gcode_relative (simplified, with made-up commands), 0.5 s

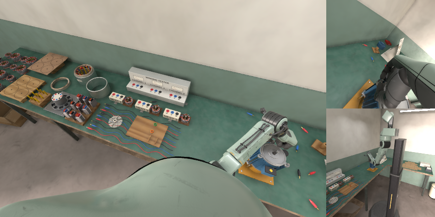R 586 -434 178, 0 -4 -100, 21 -98 4, 5, tips 22 39 128, 24 74 130, 8 52 89, -14 48 79. Base. Head 19 54. Camera 99 24 923, 55 19 -81, 33 -94 0

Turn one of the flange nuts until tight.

G91 G1 X0.4 Y0.3 Z1.9 A0.5 B-0.2 C-0.1 S0.0
M100 (thumb) 0.0 -0.6 0.2
M100 (index) 1.0 -6.7 0.1
